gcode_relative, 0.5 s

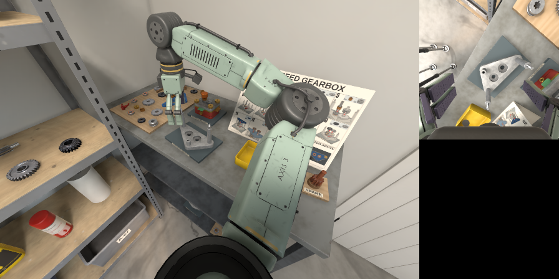R 697 137 174, 0 0 -100, 100 2 0, 120. Base. Head 3 44. Camera 239 5 491, 72 4 -69, 5 -100 0

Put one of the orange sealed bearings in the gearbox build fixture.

M100 (base) 41.9 16.7 -0.8
